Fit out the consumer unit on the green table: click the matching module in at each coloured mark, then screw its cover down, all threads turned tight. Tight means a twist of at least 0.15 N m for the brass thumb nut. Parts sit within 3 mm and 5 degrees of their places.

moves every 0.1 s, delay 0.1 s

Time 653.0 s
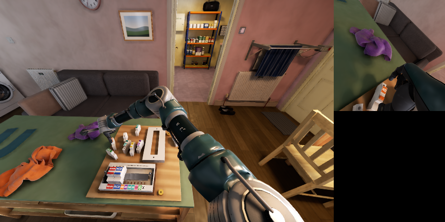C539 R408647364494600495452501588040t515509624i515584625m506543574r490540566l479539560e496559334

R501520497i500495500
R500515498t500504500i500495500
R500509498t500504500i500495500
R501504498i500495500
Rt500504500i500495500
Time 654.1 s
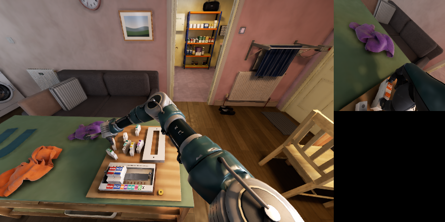C539 R408655363493600495454501589024t515519624i515573625m506543574r490540566l479539560e495564333

R500475499t502522495i503477494m500500497l501500497
R500461499t502523494i503476493m500500497r500500497l501500497
R501453497m500500497r500500497e506471503
R505449491500502500500m500500497r500500497l500500498e510467503
R511452482500505500500m500500497r500500497l500500498e514465502
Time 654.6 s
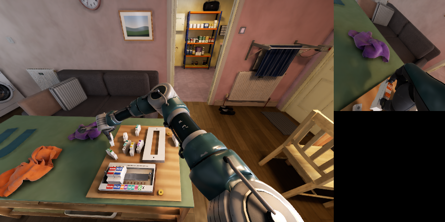C539 R408639363493600495454501589023t515520624i515571625m506543569r490540561l479539555e498556334

R521466469499509500500e516471502
R529480460499511499500m500500497r500501497l500501498
R534492454499513499500
R534497453500513499500e510490501
R534500452500513499500t501523494m500501498r499501499l500501499e505493500
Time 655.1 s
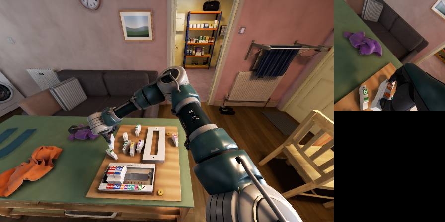C539 R421626346492600496470502595023t515520624i514571625m506543565r490541557l479540552e507542336

R534501452500513499500e501495499
R534501452499514500500e500496499
R534502453499514500500m500501499r500501499l500501499e496498498
R533508454499513499500e489504497
R530515458500512499500e485511498
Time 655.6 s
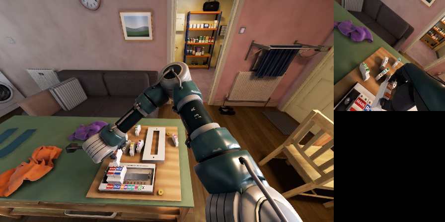C539 R439627323492600498493501600023t515520624i514571625m506545563r490542556l478542551e508539336

R522525469500509499500e487523501
R513532481500505499500e492535504
R506531491e497536504
R503524497e501529503
R501513499e504517503
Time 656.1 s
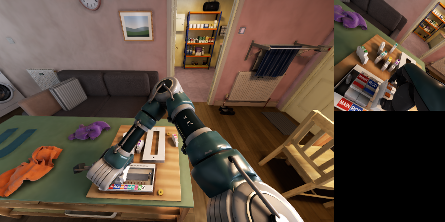C539 R447640312493600499503501600024t515520624i514571625m506545562r490542556l478542551e503551336

Re502507501
R499500498
hold
hold
hold
R496502500501499500500
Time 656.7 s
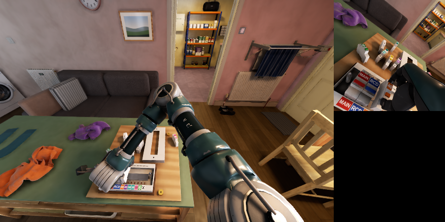C539 R447642312493600499503501600024t515520624i514571625m506545562r490542556l478542551e503556337

R492505500501498500500
R493509500501498500500
R497511500
R500512499
R500511499e501513500
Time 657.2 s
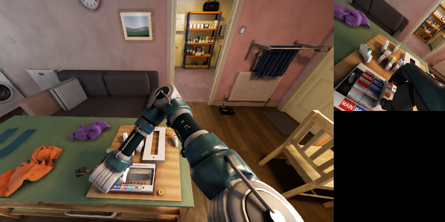C539 R445646313493600500501500600024t515520624i514571625m506545562r490542556l478542551e501558336

R500510498t500523494r500501500e503514501
R500508499e505516501
R500508498e502511500
R501510498
R502511498
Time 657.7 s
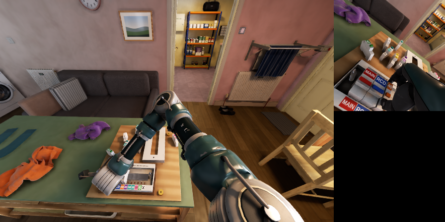C539 R445651313493600500501500600024t514520624i514571625m506545562r490543556l478542551e502565336

R502513498
R503515498t503523495
R503517497
R503516497
R503515497
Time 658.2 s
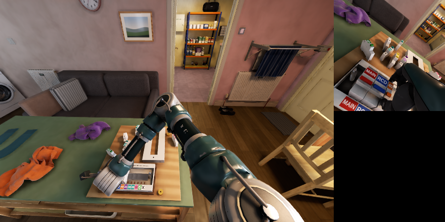C539 R444652314491600500501500600023t514520624i514571625m506545562r490543556l478542551e501566337

R502510498
R501503499
R501498499
R501494499
R501494498
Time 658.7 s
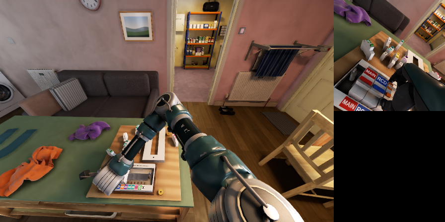C539 R444652313493600499501501600024t514519624i515570625m506545562r490543556l478542551e502566336

hold
R500495498
hold
Rt502518496i503483496
R500498499t501506499i501494499
R500499499t500499500i500501500
Rt500499500
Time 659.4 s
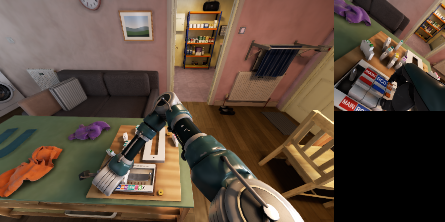C539 R445651313493600500501500600025t515519624i515571625m506545562r490543556l478542551e503566336

Rt500499500i500502500
Rt500498500i500502500
R500499499t500495500i500506500m500499502r500499501l500499501
R500491499t500491500i500510500m500499505r500500503l500500503e501492501
R501481502t500494500m500499506r500499504l500499504e504484502
